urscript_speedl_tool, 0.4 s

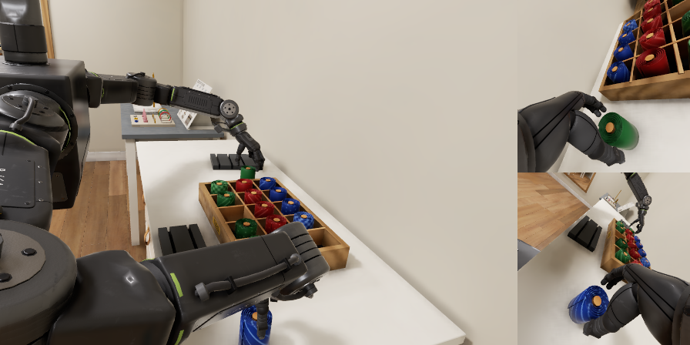R 37 414 432, -1 100 0, -11 0 99, 64, tips 13 1 105, 20 77 105, 5 78 105, -8 34 55, -18 33 50. L -1 415 1116, 0 100 0, -92 0 40, 66, tips 13 0 105, 20 -78 106, 5 -78 105, -8 -34 56, -18 -33 50. Base. Camera 488, 3 36 93, 100 -9 0

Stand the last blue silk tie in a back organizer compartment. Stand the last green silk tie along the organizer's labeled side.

speedl(in_tool([-0.001, 0.002, 0.014, 0.00, 0.00, 0.00]), a=5) # right
rq_move(74) # right
set_thumb([0.000, 0.012, 0.000]) # right
set_index([0.000, -0.009, 0.000]) # right
set_middle([0.000, -0.007, 0.000]) # right
set_ring([0.000, 0.000, 0.000]) # right
set_little([0.000, -0.003, 0.000]) # right
speedl(in_tool([0.000, -0.001, 0.013, 0.00, 0.00, 0.00]), a=5) # left
rq_move(69) # left
set_thumb([0.000, -0.016, 0.000]) # left
set_index([0.000, 0.004, 0.000]) # left
set_middle([0.000, 0.008, 0.000]) # left
set_ring([0.000, 0.000, 0.000]) # left
set_little([0.000, 0.000, 0.000]) # left
set_base([0.000, 0.000, 0.000])
